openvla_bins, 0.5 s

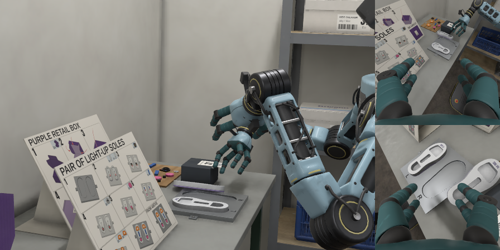R 137 143 1827, -45 81 -38, -59 5 80, 74, tips 19 -45 131, 19 45 131, -19 46 131, -19 -46 131. L 116 9 1304, -24 40 88, 96 -3 27, 85, tips 19 51 131, 19 -51 131, -19 -51 131, -19 51 131. Base. Camera 592, 3 -98 -19

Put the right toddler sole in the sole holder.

135 130 132 113 189 157 170 128 128 128 128 128 128 128 128 128 128 128 128 128 128 128 128 128 128 196 128 128 128 128 128 128 128 128 128 128 128 128 128 128 128
